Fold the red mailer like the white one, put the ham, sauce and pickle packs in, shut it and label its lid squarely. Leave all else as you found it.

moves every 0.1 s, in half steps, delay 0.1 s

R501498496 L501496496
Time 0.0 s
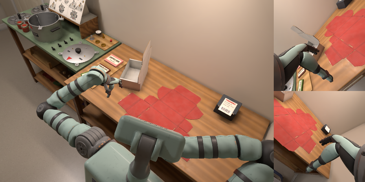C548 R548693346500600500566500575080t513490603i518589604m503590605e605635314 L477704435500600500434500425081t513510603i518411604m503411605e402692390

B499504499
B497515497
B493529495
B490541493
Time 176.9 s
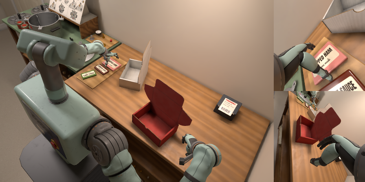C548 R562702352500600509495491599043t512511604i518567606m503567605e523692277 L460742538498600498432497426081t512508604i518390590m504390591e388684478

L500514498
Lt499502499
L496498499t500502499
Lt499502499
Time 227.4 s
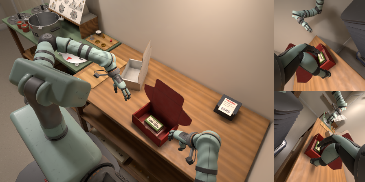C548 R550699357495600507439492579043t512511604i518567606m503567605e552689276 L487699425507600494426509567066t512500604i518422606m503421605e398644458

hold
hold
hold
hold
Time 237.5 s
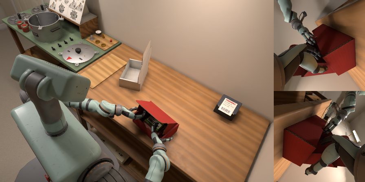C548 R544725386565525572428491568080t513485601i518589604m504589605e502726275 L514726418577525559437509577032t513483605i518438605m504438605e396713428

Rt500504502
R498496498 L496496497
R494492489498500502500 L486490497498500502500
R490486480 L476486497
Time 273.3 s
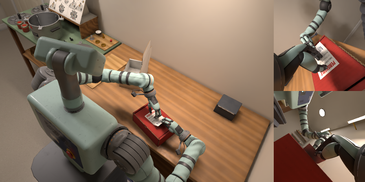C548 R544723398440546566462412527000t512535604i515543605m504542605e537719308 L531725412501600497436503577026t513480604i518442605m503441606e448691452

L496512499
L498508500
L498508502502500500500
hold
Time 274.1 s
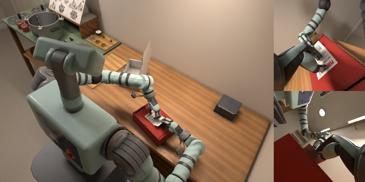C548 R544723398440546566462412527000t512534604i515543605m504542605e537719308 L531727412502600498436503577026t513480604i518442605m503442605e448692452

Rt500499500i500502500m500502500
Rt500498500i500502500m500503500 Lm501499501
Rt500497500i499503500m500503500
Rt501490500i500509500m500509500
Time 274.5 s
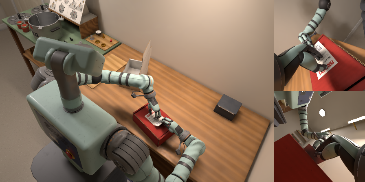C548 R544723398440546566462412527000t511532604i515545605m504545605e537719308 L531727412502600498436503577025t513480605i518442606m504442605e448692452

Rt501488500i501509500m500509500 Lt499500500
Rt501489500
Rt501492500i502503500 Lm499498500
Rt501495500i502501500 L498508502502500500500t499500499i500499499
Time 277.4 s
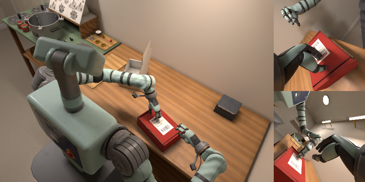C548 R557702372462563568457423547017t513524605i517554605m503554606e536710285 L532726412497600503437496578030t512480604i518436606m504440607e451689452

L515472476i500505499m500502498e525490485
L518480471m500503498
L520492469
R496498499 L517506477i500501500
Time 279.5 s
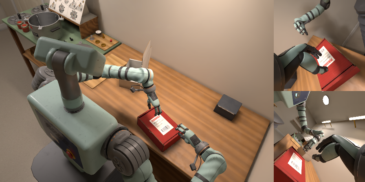C548 R557702372462563568457423547017t513524605i517554605m503554606e536710284 L525712413503600498438503579040t513487604i518434605m503434606e445685458

L419458558e428484545
L422462554e429484539
L427464551e432478534
L437468543
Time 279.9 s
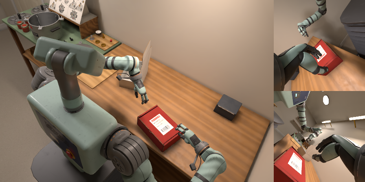C548 R557702372462563568457423547017t513524605i517554605m503554606e536710284 L508704425503600498438503578040t513487604i518434605m503434606e429681467

L451476531
L472486517
hold
hold
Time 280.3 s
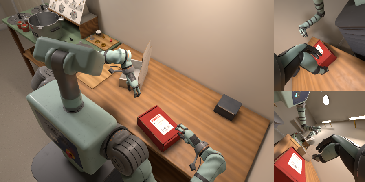C548 R557702372462563568457423547017t513524605i517554605m503554606e536709284 L502700429502600498438503579040t513487604i518434605m503434606e422679470

hold
hold
hold
L513502488t500495500i500505500m500506500
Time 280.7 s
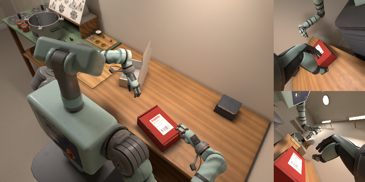C548 R557702372462563568457423547017t513524605i517554605m503554606e536709284 L502700429502600498438503579040t513487604i518434605m503434606e423679470

L532508474502500500500
L548514461504500503500i500505500m500506500
L563518451t500496500i500504500
L570520444502500500500t500492499i500505499m500503499e581514463
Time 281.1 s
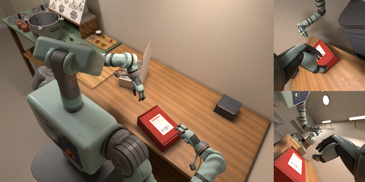C548 R557702372462563568457423547017t513524605i517554605m503554606e536709284 L513704422500600499438500579029t513482604i518440605m503441606e435679466

L575522439504500501500t500499500i500502500m500501500e584512455
L577522438504500501500t500495499i500504499m500502499e583506449
L575522439504500501500t500502500i500499500m500499500e579504442
L573526439
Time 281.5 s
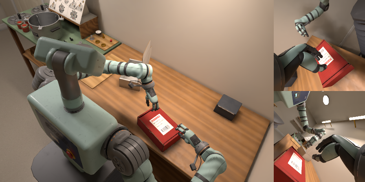C548 R557702372462563568457423547017t513524605i517554605m503554606e536710284 L528709410498600502439497579022t513478604i518444605m503442605e449681458

L570532442502498498500i500498501
L554546452502498498500
L536556462502500498500
L521552474
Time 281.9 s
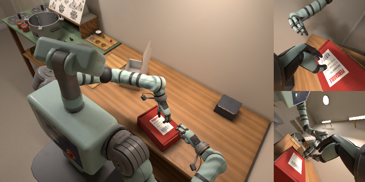C548 R557702372462563568457423547017t513524605i517554605m503554606e536710284 L543718399497600503438495579026t513480604i518441605m503441605e463682445

L512540482
L504526491
L498514498
L498508500
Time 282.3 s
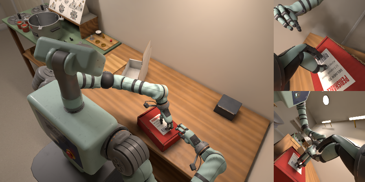C548 R557702372462563568457423547017t513524605i517554605m503554606e536710284 L545727395497600504439495579026t513480604i518442606m503441605e466686438

L498506502
L496508501i500499500
hold
Li500498500
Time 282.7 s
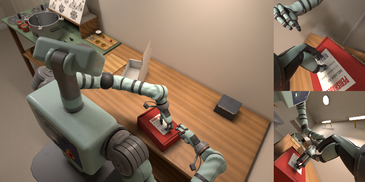C548 R557702372462563568457423547017t513524605i517554605m503554606e536710284 L546727395498600503438497579025t513480604i518443605m503442604e466687438

Lm500499501
hold
Li500497501m501499502
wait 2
R501496496t500495500i501505501m500505500 L495488503t500506500i500489501m501491502
R503494493t500490500i501511501m500511500 L493468507t500512500i500481500m501483501
R506492491t500485500i500516500m500516500 L479446514i500488500m500487500
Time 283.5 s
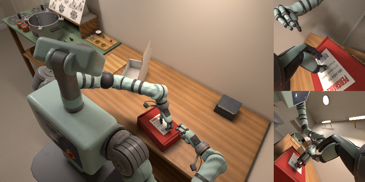C548 R558702371462563568457423547022t513522605i518557606m503557606e536709284 L545725396498600503438496579034t513483604i518436606m504437606e466686438

R504492489 L458436526498500500500i500496499m499495499
R505492487 L437440543496500497500i500502500
R505492487i500502500 L420450556496500497500
R506492489 L413456560496500499500
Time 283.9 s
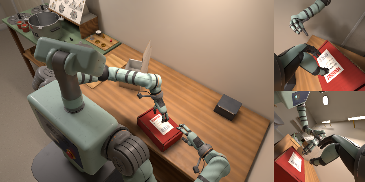C548 R560701369462563568457423547049t513509605i517571605m503571606e537708283 L535713403500600502438498579051t513492604i518429605m503429605e459683449

R507492487 L413458560496500499500
R507492487 L417460557496502499500e425492551
R506494489 L423462552496502499500e426492543
R503496493 L434468544e437488532
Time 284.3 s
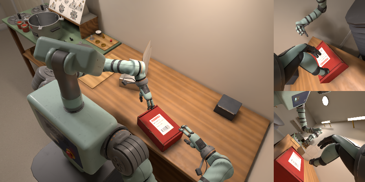C548 R562700366462563568457423547050t513508605i518571605m503571606e537706281 L517705416502600500438501579050t513492604i518429605m503429605e442681462

R501494494 L448474535498500502500
L470484519
R498498498
hold
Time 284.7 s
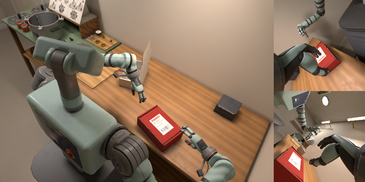C548 R562699365462563568457423547050t513508605i518571605m503571606e538705281 L508700421502600498438502579050t513492604i518429605m503429605e431679467

hold
hold
hold
hold
R494496501
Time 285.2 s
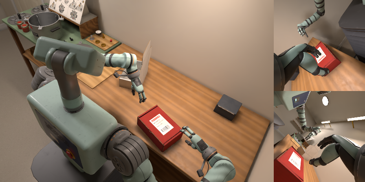C548 R563700365462563568457423547050t513508605i518571605m503571606e538705281 L509701421501600498438502579050t513492604i518429605m503429605e431679467

hold
hold
hold
hold
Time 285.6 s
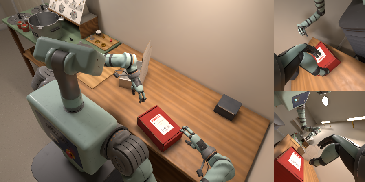C548 R562699365462563568457423547050t513508605i518571605m503571606e537706281 L509701421501600498438502579050t513492604i518429605m503429605e431679467

hold
hold
hold
hold
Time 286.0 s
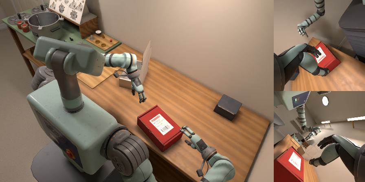C548 R562699365462563568457423547050t513508605i518571605m503571606e537706281 L508701421501600498438502579050t513492604i518429605m503429605e431679467

hold
hold
hold
hold
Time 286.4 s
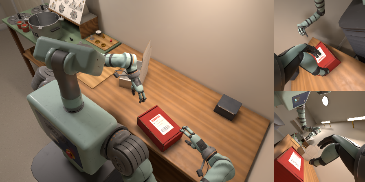C548 R562699365462563568457423547050t513508605i518571605m503571606e537706281 L508701421501600498438502579050t513492604i518429605m503429605e431679467

done
